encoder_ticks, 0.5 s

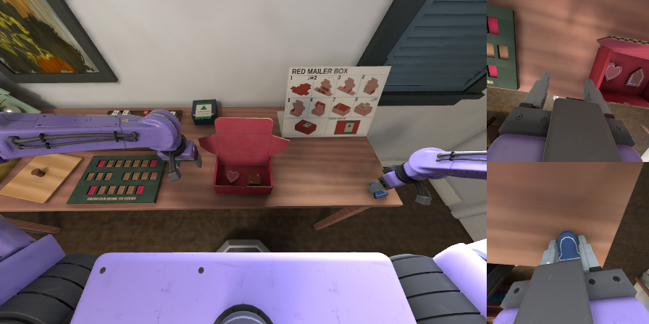R joints 156 49 -30 104 -32 -36 -24, 375 -538 754, 7 2 -100, 29 -96 0, 39. L joints 136 52 44 131 -63 -76 90, 415 191 879, 18 0 -98, 0 -100 0, 66. Torso joints 661. Base. Head 0 58. Camera 119 0 1362, 53 0 -85, 0 -100 0
3821,2611,1707,3236,1685,1641,1779,39,3598,2643,2546,3544,1336,1187,3074,66,661,0,0,2048,2048,2709

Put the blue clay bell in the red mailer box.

3915,2476,1678,3317,1817,1587,1763,34,3597,2644,2545,3543,1337,1187,3072,66,661,0,0,2048,2046,2708
